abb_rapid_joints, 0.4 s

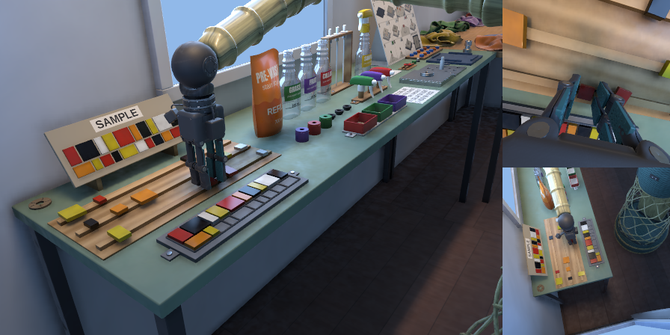R joints 102 43 66 100 96 73 -85, 765 -196 32, 0 0 -100, -64 -77 0, 32. Torso joints 578. Camera 607 585 414, 8 -90 -43, -100 -5 -7
MoveAbsJ [102.3,42.8,66.1,100.2,96.4,73.4,-85.4], vmax, fine, tool0;
g_MoveTo 31.8;
Set_torso [578.3];

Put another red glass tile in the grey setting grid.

MoveAbsJ [102.3,42.8,66.1,100.1,96.4,73.4,-85.5], vmax, fine, tool0;
g_MoveTo 20.8;
